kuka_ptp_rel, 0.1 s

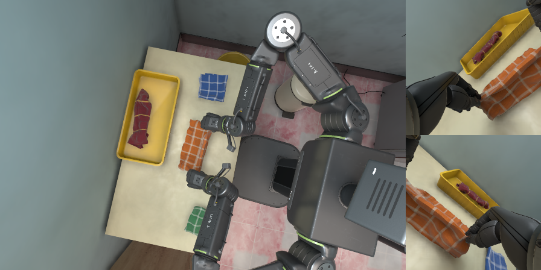R joints 106 39 -123 132 41 -71 107, 451 -107 100, 5 0 -100, 100 1 5, 0, tips 12 33 105, 18 41 105, 4 42 106, -11 38 102, -23 40 92. L joints 108 32 -124 130 44 -72 113, 449 82 101, 4 0 -100, -100 -1 -4, 0, tips 13 -37 105, 19 -44 106, 6 -42 105, -10 -38 102, -23 -40 92. Torso joints 666. Base. Camera 443 -5 995, 2 -7 -100, -96 -27 0

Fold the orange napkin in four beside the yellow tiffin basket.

R: PTP_REL {A1 -0.07, A2 0.18, A3 -0.03, A4 1.74, A5 -0.96, A6 -1.45, A7 1.18}
L: PTP_REL {A1 0.60, A2 -0.50, A3 -0.48, A4 1.62, A5 -0.43, A6 -1.17, A7 1.74}
